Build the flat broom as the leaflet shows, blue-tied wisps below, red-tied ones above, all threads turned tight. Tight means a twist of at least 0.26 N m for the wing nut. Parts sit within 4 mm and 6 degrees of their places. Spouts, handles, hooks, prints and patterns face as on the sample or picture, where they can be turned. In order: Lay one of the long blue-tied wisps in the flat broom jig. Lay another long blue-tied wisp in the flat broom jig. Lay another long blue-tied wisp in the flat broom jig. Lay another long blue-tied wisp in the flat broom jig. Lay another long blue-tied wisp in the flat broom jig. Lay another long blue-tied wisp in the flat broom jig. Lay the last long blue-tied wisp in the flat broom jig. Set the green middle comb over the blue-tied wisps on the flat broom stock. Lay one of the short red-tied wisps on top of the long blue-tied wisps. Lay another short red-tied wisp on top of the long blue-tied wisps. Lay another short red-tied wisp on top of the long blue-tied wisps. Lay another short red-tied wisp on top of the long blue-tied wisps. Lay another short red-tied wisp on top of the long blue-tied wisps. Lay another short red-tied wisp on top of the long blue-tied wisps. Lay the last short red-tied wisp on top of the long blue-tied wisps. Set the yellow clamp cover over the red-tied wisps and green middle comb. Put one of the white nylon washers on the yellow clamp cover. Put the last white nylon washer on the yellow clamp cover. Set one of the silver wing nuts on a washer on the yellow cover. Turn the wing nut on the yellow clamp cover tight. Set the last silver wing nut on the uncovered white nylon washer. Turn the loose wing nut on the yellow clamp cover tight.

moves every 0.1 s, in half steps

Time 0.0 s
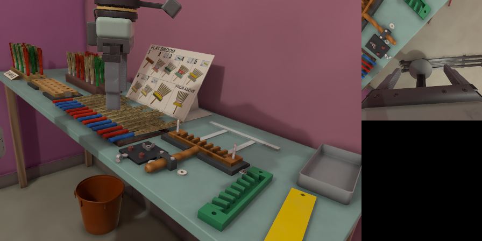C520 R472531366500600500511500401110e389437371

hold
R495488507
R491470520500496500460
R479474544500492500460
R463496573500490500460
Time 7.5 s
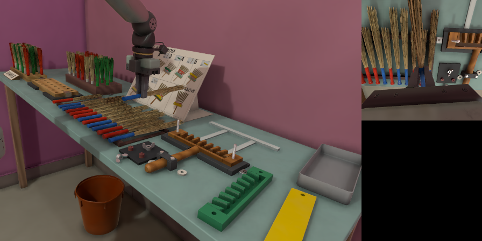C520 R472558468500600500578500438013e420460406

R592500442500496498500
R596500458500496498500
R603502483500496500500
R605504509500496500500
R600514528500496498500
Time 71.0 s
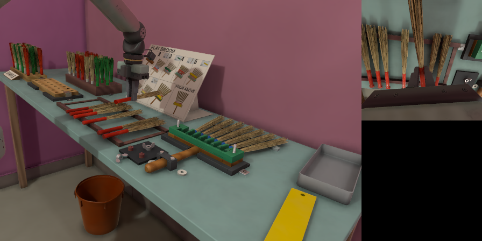C520 R461566484499600498583500444013e420466416

R586500443
R586500443502500500500
R586500445
R592500454
R598500470502500498500
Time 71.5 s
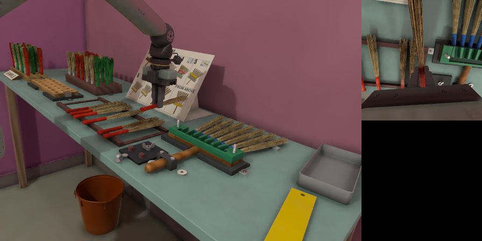C520 R486566469499600499583501444013e430471409

R599500488
R601504499
R594520507
R584536506
R557540503
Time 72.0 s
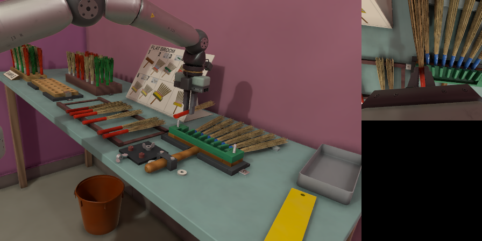C520 R512570469499600499583501444013e443494413

R532536499502498498500
R514518498
hold
hold
R498500500
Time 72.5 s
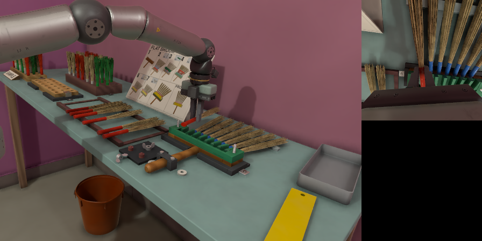C520 R516575468500600500583500445013e445501414

hold
R500508500
R502522502
R502532502
R500534500
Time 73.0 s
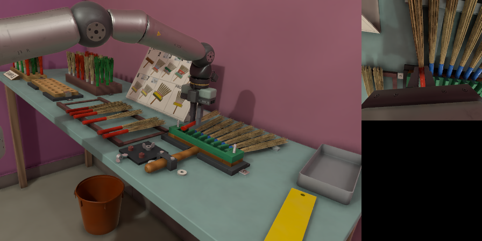C520 R516579468500600500583500444013e446503415

R500524500500500500510
R500510500500500500506
hold
hold
R500488500
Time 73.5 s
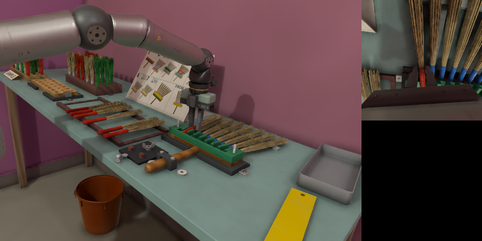C520 R516582468500600500583500445019e446504415

R500466500
R483450507500502500500
R454446518500504500500
R428460528500504500507
R412484533500504500500
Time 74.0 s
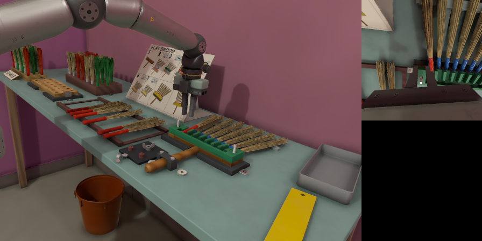C520 R507571472500600500582500443026e441491414

R407500536500506500500
R405502538500506500500e463450506
R405502536500504500500
R405504536500504502500
R405502538500506502500
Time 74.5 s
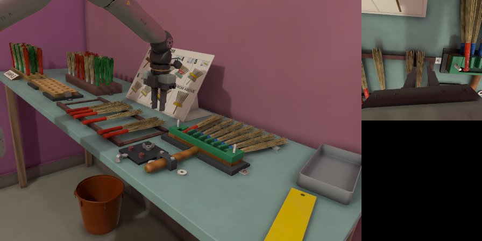C520 R480572482500600500579500439026e429476417

R405502538500506500500
R403502536500504500500
R405504536500504500500
R407504538500506500500
R405502538
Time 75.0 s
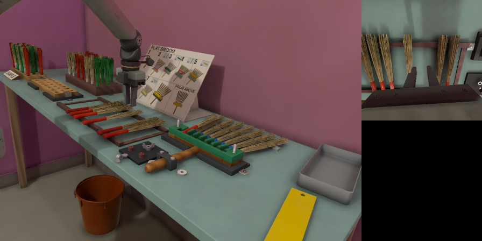C520 R453573492501600500576500435026e417469422

R405502536500504502500
R405504536500506502500
R405502538500506500500
R403502538500504500500
R407504536500504500500
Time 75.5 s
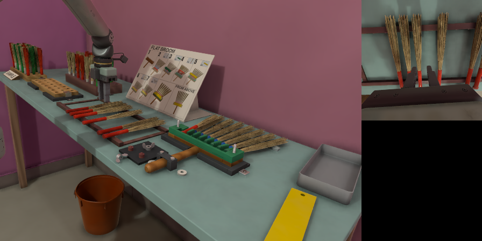C520 R426573502500600500573500431026e405466429

R409508535500504500500
R422512531500504502500
R447516521500504502500
R471514511
R488508504
